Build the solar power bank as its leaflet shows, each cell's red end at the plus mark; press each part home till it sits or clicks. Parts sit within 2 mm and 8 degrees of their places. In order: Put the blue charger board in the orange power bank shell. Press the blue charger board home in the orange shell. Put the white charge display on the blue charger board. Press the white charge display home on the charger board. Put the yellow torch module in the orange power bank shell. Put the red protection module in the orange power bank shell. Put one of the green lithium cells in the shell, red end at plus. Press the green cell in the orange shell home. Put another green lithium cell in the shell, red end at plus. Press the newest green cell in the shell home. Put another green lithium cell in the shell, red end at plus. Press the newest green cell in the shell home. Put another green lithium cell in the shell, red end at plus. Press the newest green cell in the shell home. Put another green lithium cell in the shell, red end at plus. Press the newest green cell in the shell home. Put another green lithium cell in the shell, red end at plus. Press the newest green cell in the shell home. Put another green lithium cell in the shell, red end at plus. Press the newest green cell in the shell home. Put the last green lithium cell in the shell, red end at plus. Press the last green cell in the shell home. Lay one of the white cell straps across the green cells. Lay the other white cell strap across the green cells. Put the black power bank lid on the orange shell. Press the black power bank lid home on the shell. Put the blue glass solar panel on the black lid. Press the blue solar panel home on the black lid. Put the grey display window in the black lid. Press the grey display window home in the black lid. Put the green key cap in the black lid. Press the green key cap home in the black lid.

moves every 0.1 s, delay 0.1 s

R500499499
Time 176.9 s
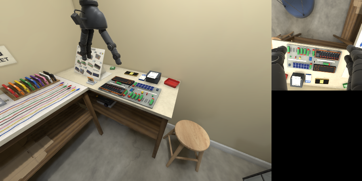C537 R461533354500600499408500539152t500408677i515590678m485590678e553440285

hold
R501499499 B500500502
R503499500500501500500 B500500503
R505499500 B500500505
R506499501500501500500 B500500506
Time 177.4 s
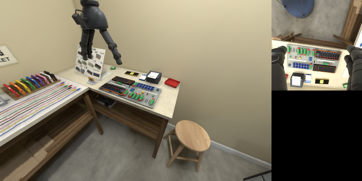C537 R462533354500600499408500540152t500408677i515590678m485590678e554440286

R507499501500502500500 B500500508
R509499501 B500500510
R510499501500502500500 B500500511
R511499502500503500500 B500500512
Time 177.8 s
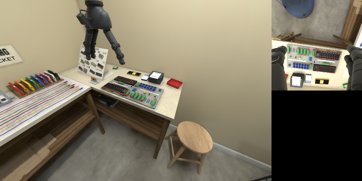C537 R466533355500600499409500542152t500408677i515590678m485590678e557441286

R513499502500503500500 B500500514
R515499502500503499500 B500500516
R516499502500503499500 B500500517
R517500501500504500500 B500500518
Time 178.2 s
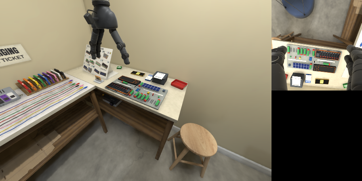C537 R472533356500600499411500546152t500408677i515590678m485590678e561441286

R518499501500504500500 B500500519
R520499502500504500500e515499497 B500500520
R520499502500504500500 B500500521
R521499501501504500500 B500500522
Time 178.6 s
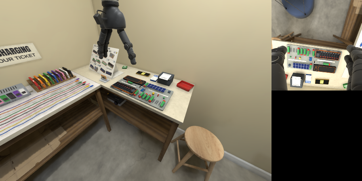C537 R481533357499600499414500551152t500408677i515590678m485590678e569441285

R522499501500504499500 B500500522
R523499501500505499500 B500500523
R523499501500505500500 B500500524
R523499500500505500500 B500500525
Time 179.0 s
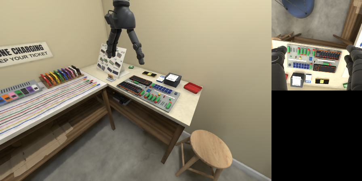C537 R491533357499600500418500557152t500408677i515590678m485590678e577441284

R524499500500505499500 B500500525
R523499499500505499500e516499494 B500500525
R524499498500505500500e518500493 B500500525
R524499498500505500500 B500500526
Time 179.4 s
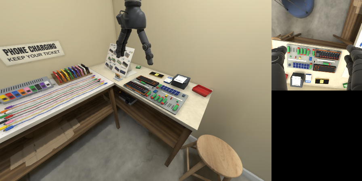C537 R501533357500600500422500563152t500408677i515590678m485590678e585441281

R525499498500505500500 B500500526
R524499498500505499500 B500500525
R523499497500505499500 B500500525
R522499497500504500500 B500500525
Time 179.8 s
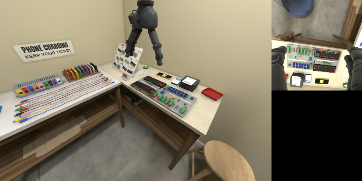C537 R512533356500600500427500569152t500408677i515590678m485590678e593442278

R523499496500504500500e518501492 B500500525
R523500496500505499500e516500492 B500500524
R521499495500505499500e515501493 B500500523
R520499495499505500500e516502493 B500500522
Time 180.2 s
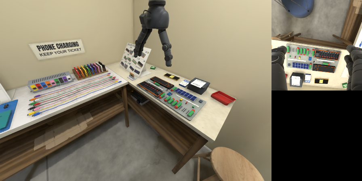C537 R522533355500600500432500573152t500408677i515590678m485590678e601442274

R520499495500504500500 B500500522
R519499495500504500500 B500500521
R518499495500504499500 B500500520
R516499495500504499500 B500500519
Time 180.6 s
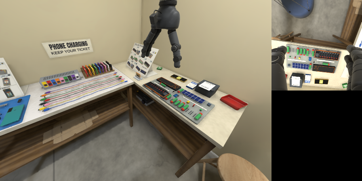C537 R530533353499600500437500577152t500408677i515590678m485590678e607443271

R515499495500503500500 B500500518
R515499495500503500500 B500500516
R514499495500503500500 B500500515
R511499496500503499500 B500500514
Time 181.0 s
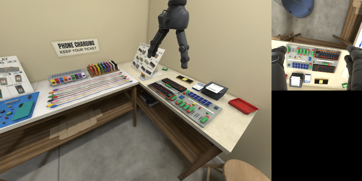C537 R537533351499600500440500580152t500408677i515590678m485590678e613444268

R510499496e505499494 B500500513
R508499496500502500500e505499494 B500500511
R507499496500502500500e507501495 B500500509
R506499497500502500500 B500500508
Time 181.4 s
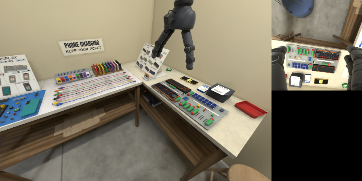C537 R542533350500600500443500582152t500408677i515590678m485590678e615444265

R504498498 B500500506
R503498498 B500500505
hold
hold
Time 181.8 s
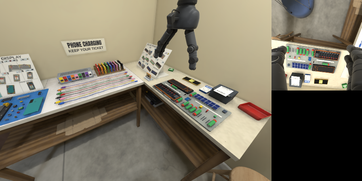C537 R543533349499600500444500583152t500408677i515590678m485590678e617444264

hold
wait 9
R503503501500496500500t500506500i500494500m500494500e501499498
R507507503500493500500t500512500i500488500m500488500e500497494
R510508504500491500500t500511500i500489500m500489500e497494491
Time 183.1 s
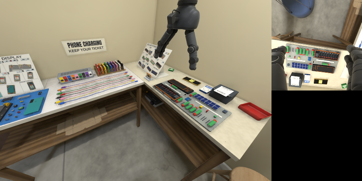C537 R545534349499600500441500580152t500412677i515587679m485587679e616443263

R510509504500490500500t500510499i500490499m500490499e495492490
R511510504500487499500t500507499i500490499m500490499e498495493
R513513505500485499500t500506500i500489500m500489500e503501499
R515514506500482500500t500506500i500488500m500488500e506504502
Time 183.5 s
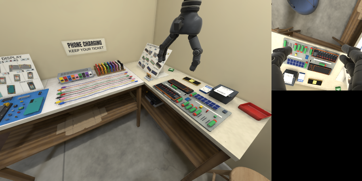C537 R550538351500600499428501569125t500424676i515572678m485572678e615441260

R516515507499481500500t500507500i500488500m500488500e506504502
R516515506499480500500t500508500i500488500m500488500e504504502
R515515506500479499500t500508500i500488500m500488500
R514514506500479499500t500508500i500488500m500488500
